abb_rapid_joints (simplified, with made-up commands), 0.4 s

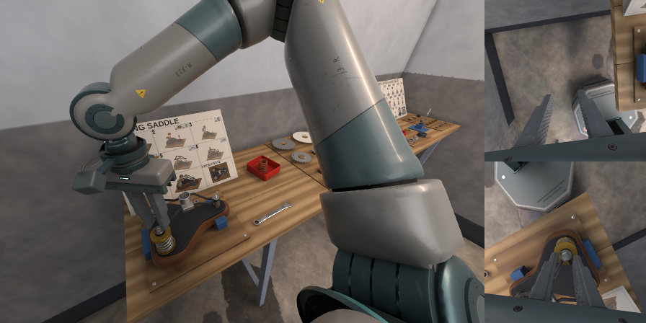R joints 137 19 -120 122 -54 61 126, 441 -54 146, -1 0 -100, 71 71 -1, 26. L joints 110 44 -87 110 109 -100 61, 534 218 184, 0 0 -100, -14 -99 0, 44. Torso joints 575. Base. Head -38 35. Camera 124 -53 488, 64 -51 -57, -62 -79 0
T_ROB_R: MoveAbsJ [137.0,18.8,-120.3,121.8,-53.9,61.1,126.2], v10, fine, tool0;
T_ROB_R: g_MoveTo 25.8;
T_ROB_L: MoveAbsJ [109.6,43.8,-86.9,110.2,109.3,-100.5,60.7], v10, fine, tool0;
T_ROB_L: g_MoveTo 44.3;
Set_torso [575.0];
Set_base [0.0,0.0,0.0];
Set_head [-38.3,34.5];

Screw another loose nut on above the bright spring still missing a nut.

T_ROB_R: MoveAbsJ [130.2,29.7,-115.3,114.2,-59.0,75.1,78.0], v200, fine, tool0;
T_ROB_L: MoveAbsJ [109.6,43.8,-86.9,110.2,109.4,-100.5,60.7], v10, fine, tool0;
Set_torso [574.1];
Set_base [-0.1,-0.1,0.0];
Set_head [-38.2,34.5];
